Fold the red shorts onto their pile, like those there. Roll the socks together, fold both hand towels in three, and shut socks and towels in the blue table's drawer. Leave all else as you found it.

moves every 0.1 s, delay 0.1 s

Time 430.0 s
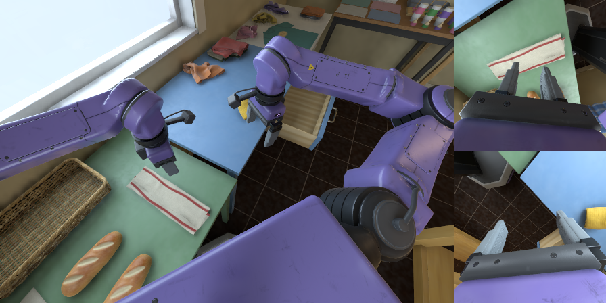C557 R520605330500600500456500590094e601566311 L456609303500600500544500410041e387555255 E474557

R499500500 B500500548
B500500553
B500500558
B500500563
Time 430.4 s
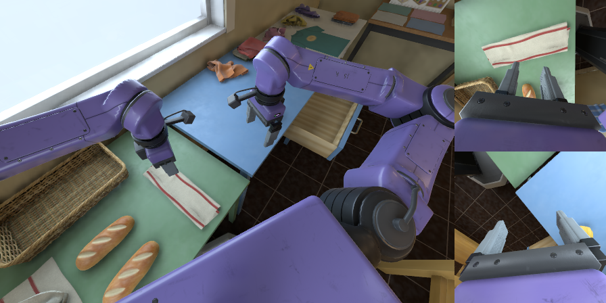C557 R520605330500600500456500590094e601565311 L456609302500600500544500410041e387556254 E474557

B500500567
R499500500 B500500572
B500500575
B500500579
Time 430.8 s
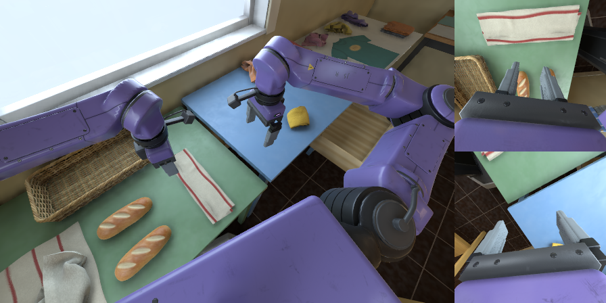C557 R520605330500600500456500590094e600565311 L456609302500600500544500410041e387556254 E474557

B500500582
B500500585
B500500588
R499499499 L499500499 B500500589
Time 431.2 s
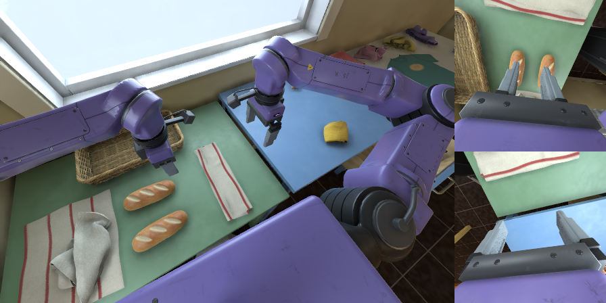C557 R520605330500600500456500590094e600565311 L456609302500600500544500410041e387556254 E474557

B500500591
B500500591
B500500592
B500500592
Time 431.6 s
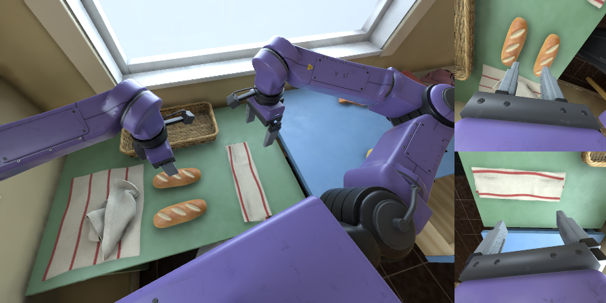C557 R520605330500600500456500590094e603565308 L455609302500600500544500410041e388556258 E474557

B500500592
B500500591
B500500589
B500500588
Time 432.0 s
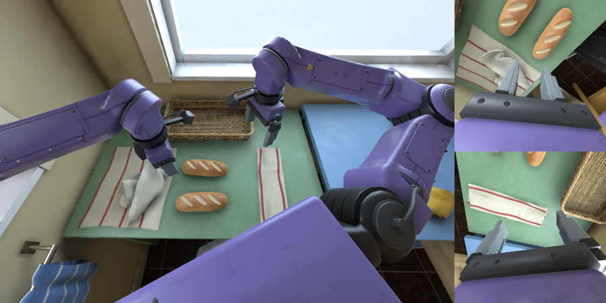C557 R520605330500600500456500590094e603565308 L455609302500600500544500410041e388556258 E474557

B500500585
B500500582
B500500579
R501500500 B500500576
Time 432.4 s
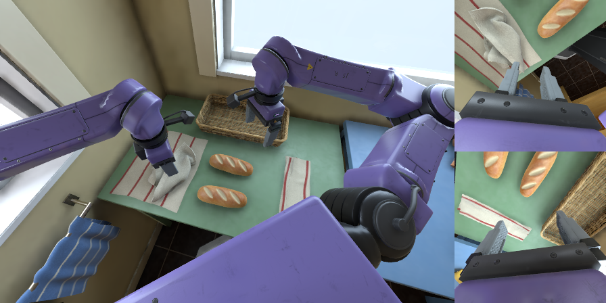C557 R520605330500600500456500590094e600565311 L455609302500600500544500410041e387556254 E474557

B500500572
B500500567
L501499500 B500500563
B500500558
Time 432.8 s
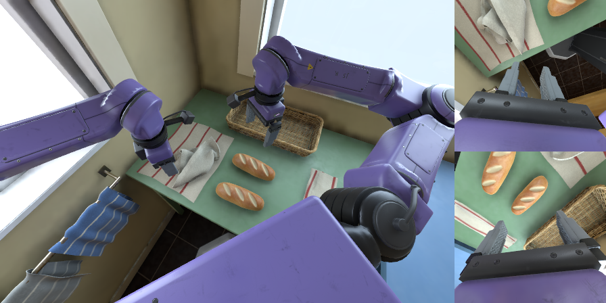C557 R520605330500600500456500590094e600565311 L456609302500600500544500410041e387556254 E474557

B500500553
B500500547
R501500499 B500500541
B500500535
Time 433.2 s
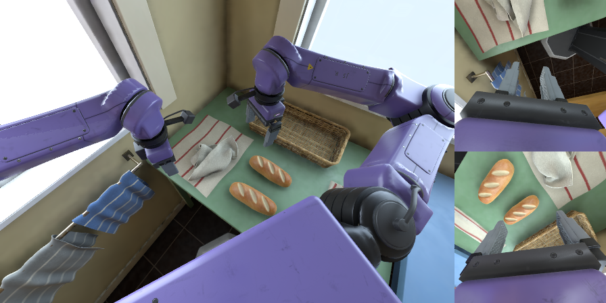C557 R520605330500600500456500590094e602565310 L456609302500600500544500410041e387555256 E474557

L501500500 B500500529
R501500500 B500500523
B500500517
R501500500 L501500501 B500500510
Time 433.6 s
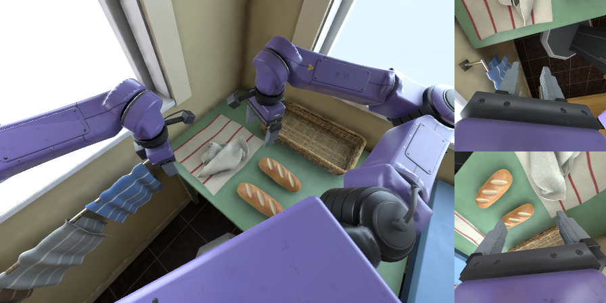C557 R520605330500600500456500590094e601565311 L456609303500600500544500410041e387555254 E474557

hold
hold
hold
hold
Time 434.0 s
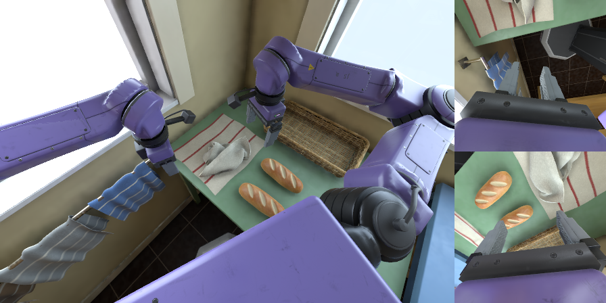C557 R520605330500600500456500590094e601565311 L456609303500600500544500410041e387555255 E474557

hold
R495502501500499500500
R491505503500497500500
R484509505500495500500
R478512507500493500500
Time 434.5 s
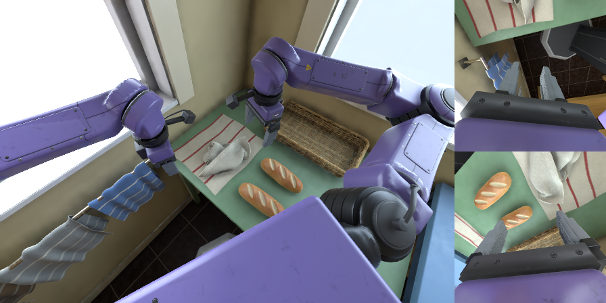C557 R518606331500600500454500589094e599565313 L456609303500600500544500410041e387555255 E474557

R473516509500491500500
R471519510500490500500
R471521509500489500500
R472522509501489500500
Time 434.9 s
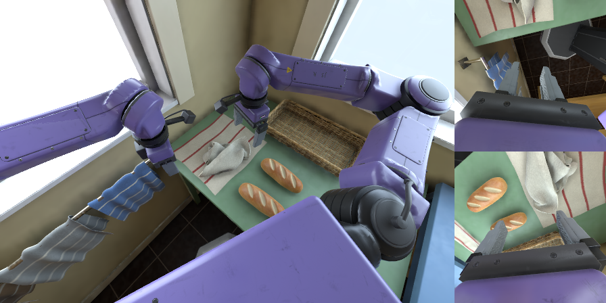C557 R510612334500600499445501584094e592564319 L456609303500600500544500410041e387555255 E474557

R474523508501489501500
R475524507501489501500
R478525507500489501500
R480525506500489500500
